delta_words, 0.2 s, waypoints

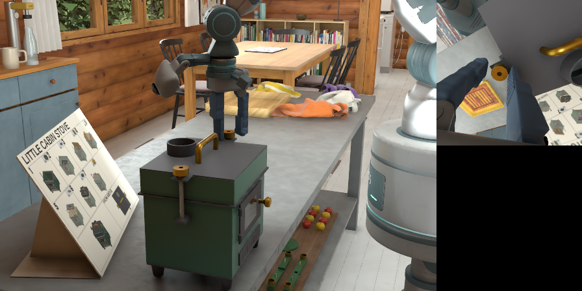R 6 336 1202, 0 100 1, -89 0 -45, 41. Base. Camera 590, 0 29 96, 100 0 0

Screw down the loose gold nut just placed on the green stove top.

R right 7 near 8 ccw 31 B500500500
